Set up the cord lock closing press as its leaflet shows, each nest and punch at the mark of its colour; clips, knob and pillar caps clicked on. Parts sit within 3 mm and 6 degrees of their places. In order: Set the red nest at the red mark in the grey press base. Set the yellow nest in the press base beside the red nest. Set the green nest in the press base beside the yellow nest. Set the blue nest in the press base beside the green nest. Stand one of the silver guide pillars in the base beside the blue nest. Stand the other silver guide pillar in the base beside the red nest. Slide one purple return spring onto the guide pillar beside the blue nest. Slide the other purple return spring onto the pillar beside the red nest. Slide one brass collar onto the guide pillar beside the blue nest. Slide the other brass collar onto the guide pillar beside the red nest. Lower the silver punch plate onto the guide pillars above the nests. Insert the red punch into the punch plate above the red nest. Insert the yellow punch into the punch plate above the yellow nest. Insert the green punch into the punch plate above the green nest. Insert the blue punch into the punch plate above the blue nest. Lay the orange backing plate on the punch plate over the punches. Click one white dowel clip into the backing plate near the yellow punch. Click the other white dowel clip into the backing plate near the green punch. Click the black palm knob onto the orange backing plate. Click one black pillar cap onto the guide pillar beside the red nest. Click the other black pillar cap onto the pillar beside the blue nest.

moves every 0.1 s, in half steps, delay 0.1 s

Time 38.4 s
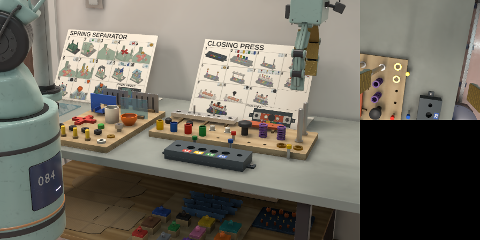C518 R584584598500600500460500408176e495423583

hold
R501500498
R502500494 B499500502
R504500488500502500500 B499500504
R505500484 B498500505
R508500478500504500500 B497500506
R509500474500504500500 B497500508
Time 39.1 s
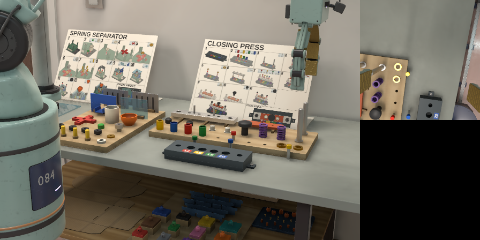C518 R584584598500600500460500408176e495424583

R511500468500504500500 B496500510
R512502463500504500500 B496500512
R514500459500506500500 B495500513
R517498453498506499500 B495500515
R518500449499506499500 B494501516
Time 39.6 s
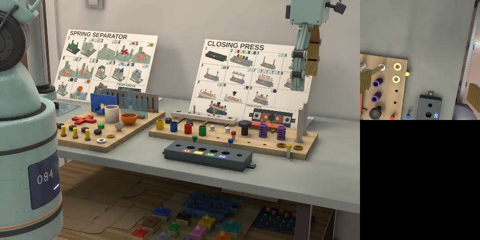C518 R584584598500600501459500409176e494425583

R519500444499506499500 B493501518
R519500441500508500500 B493500518
R520498436500508500500 B492500519
R522500435499508499500 B492501521
R522502431499510499500 B492501522
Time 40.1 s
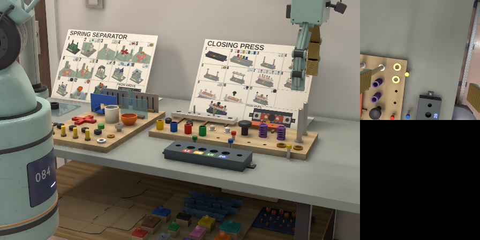C518 R585584597500600501460501408176e493426584

R523500428499510499500 B492501523
R526502422499510501500 B491502523
R524500425497510500500 B491502524
R524502421499510498500 B490501524
R525498417499510498500 B490502524
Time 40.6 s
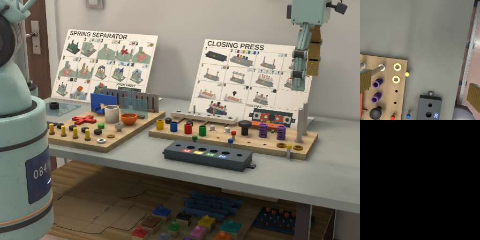C518 R585584598499600500459500409176e491428585

R526498417499510498500 B490503525
R526500419499510498500 B491502526
R523500413499510498500 B491502526
R524502417499510498500 B491503525
R524502418497510499500 B491503525
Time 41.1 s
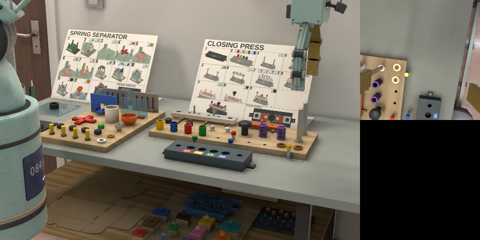C518 R585584597500600501459501409176e489430586

R524500417497510499500 B491503524
R524500418500510500500 B491503524
R522500421500508500500 B491503523
R519500422497508499500 B491503523
R520500425497510499500 B492503522
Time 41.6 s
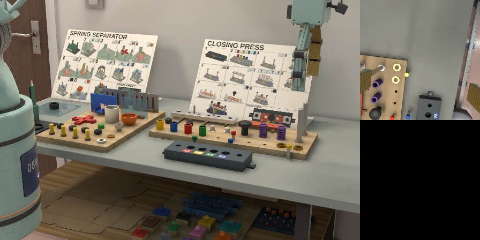C518 R584584596499600501459500409176e488433587

R521500430499510498500 B493503522
R520500431499508498500 B493503520
R517502436499506498500 B493503519
R517500439499506498500 B494504518
R517500441497508499500 B494503517
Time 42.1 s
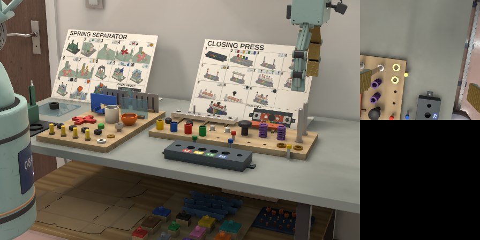C518 R584584597500600501460501409176e486435588

R514500448498506501500 B494502516
R511498450500506500500 B495503514
R511500459499506498500 B496503512
R510502461 B497502511
R508500467500504500500 B497501510
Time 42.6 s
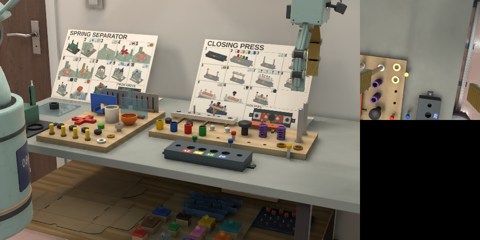C518 R584584597500600500459500409176e485436589

R510502475 B497501508
R505500479500502500500 B498502506
R503500486 B499501504
R503500490497502499500 B499500503
R502500493
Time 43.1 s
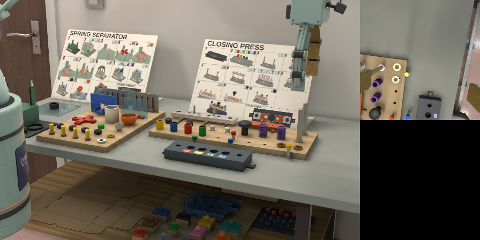C518 R584584597500600500460500408176e484437589

hold
hold
hold
hold
E493499
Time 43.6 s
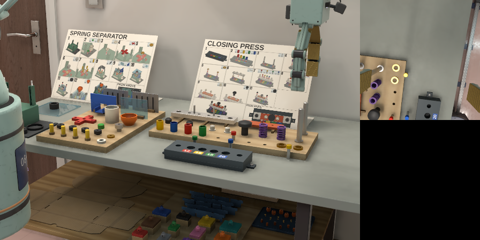C518 R584584597500600500459500409176e484437590

E473494
E443488
E410481
E380475
E358471
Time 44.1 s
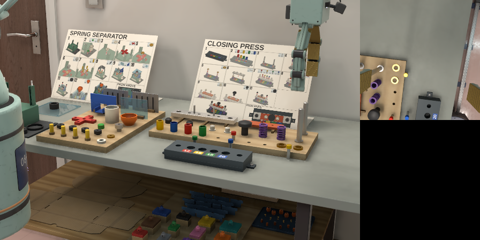C518 R584584597500600500459500409176e484437590

E346468
E346468
E356470
E377474
E407481
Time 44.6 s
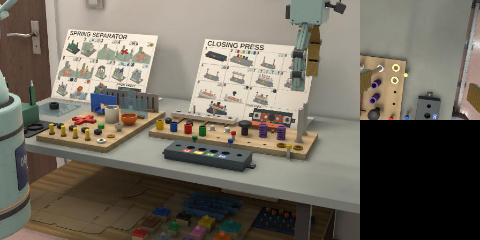C518 R584584597500600500459500409176e484437590

E443488
hold
hold
hold
hold
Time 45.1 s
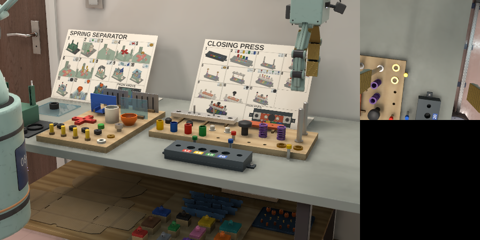C518 R584584597500600500459500409176e484437590

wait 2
R487498509500500500460
R470496522500500500460
R445494540500500500460
R426498554500500500460
R414504563500500500460
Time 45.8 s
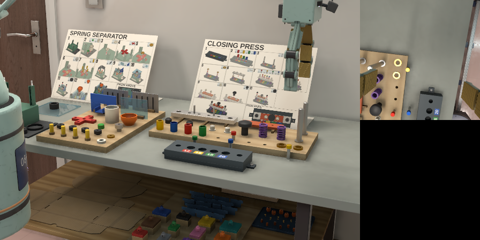C518 R576583603501600500459500409146e478430593

R413510565500500502460
R411518565500500502460
R411524565500500504460
R410528563502500504460
R414532563502498504460
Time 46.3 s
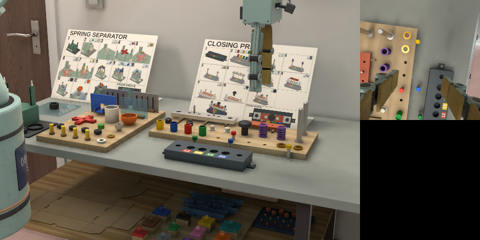C518 R553588620502600499459500409074e466422603

R414536563502498504469
R416540562
R418544560
R418548560
R420552558
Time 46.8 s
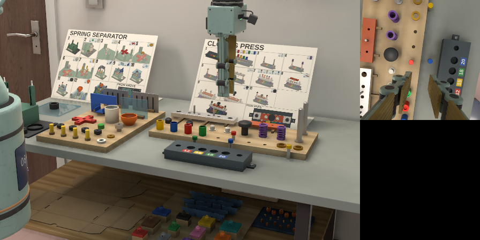C518 R530598636501600499460500409036e461421614

R424556556
R428562554
R434564549
R445562538
R460556527
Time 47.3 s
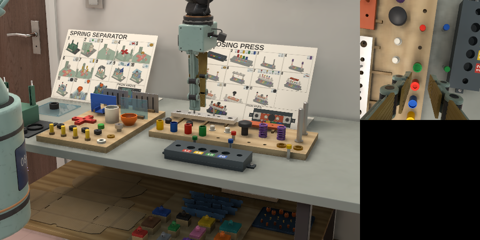C518 R511614650501600499460499408036e462426628

R479544516
R490530507
R498514502
hold
hold
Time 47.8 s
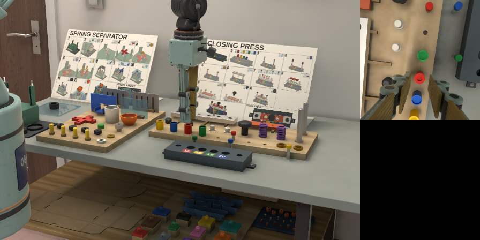C518 R507623653500600500460500408036e465430632

hold
R500510500
R500520500
R500524500
R500520500
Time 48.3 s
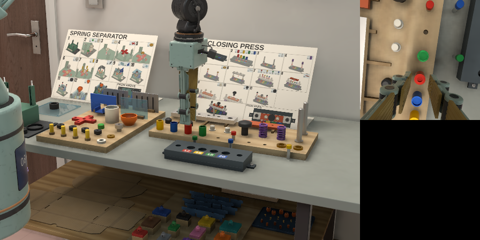C518 R507626653500600500460500409036e467432633

R500516500
R500514500
hold
hold
hold
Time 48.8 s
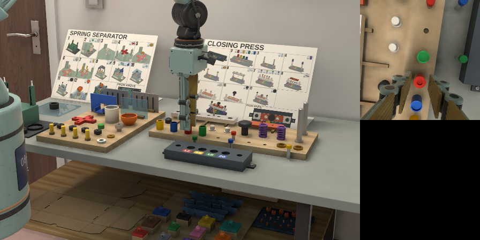C518 R507629653500600500460500409036e469434634

R500500500500500500478
hold
hold
hold
hold
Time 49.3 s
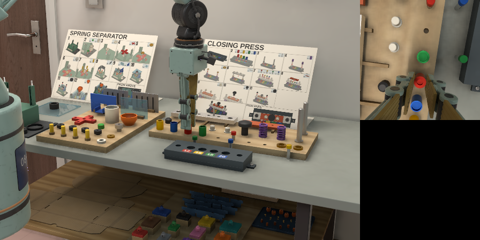C518 R507629653500600500460500409023e469434634

hold
R500492498
R500476494
R500462476
R502456446
R506460419
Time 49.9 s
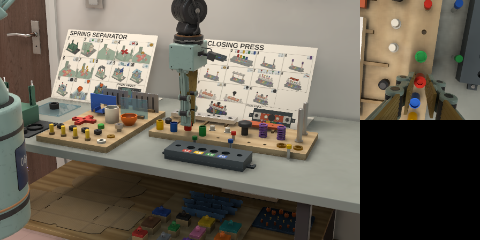C518 R507623650500600500460500408023e465429628

R505470401
R506484397
R504498395
R505510405
R502520424
